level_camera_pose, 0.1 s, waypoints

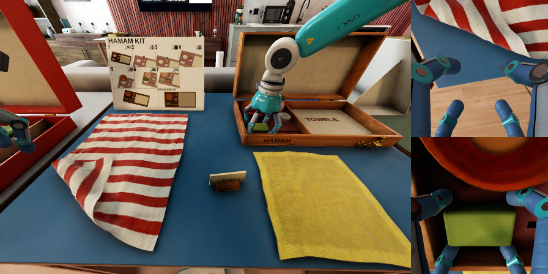R 180 288 371, 0 100 0, 69 0 -72, 73, tips 0 -44 123, 44 0 123, 0 43 123, -43 0 123. L -312 154 130, 0 100 0, 85 0 53, 55, tips 0 34 123, 34 0 123, 0 -34 123, -34 0 123. Base. Head -14 42. Camera 325, 0 67 74, 100 0 0
R545572343500600500569500428073t500500500i500500500m500500500r500500500 L422539283500600500585500553055t500500500i500500500m500500500r500500500 B500500500 E500500

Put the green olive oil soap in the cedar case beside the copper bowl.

R545564342500600500569500428078t500499500m500504500r497500500 L422539283500600500585500553056m500501500r501500500 E502500
